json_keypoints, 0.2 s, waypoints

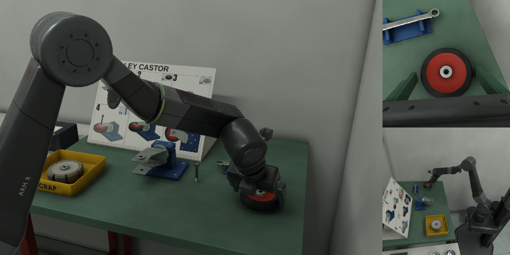R 649 -292 32, 56 1 -83, 2 -100 0, 110. Base. Camera -78 -539 518, 79 48 -38, 52 -85 0
{"arm": {"points": [582.4, -293.1, 131.9, 648.1, -227.1, 32.3, 650.1, -356.8, 32.1]}, "base": [0.0, 0.0, 0.000]}

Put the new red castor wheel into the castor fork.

{"arm": {"points": [589.2, -292.7, 120.6, 655.1, -226.8, 21.0, 657.0, -356.5, 20.9]}, "base": [0.0, 0.1, 0.000]}
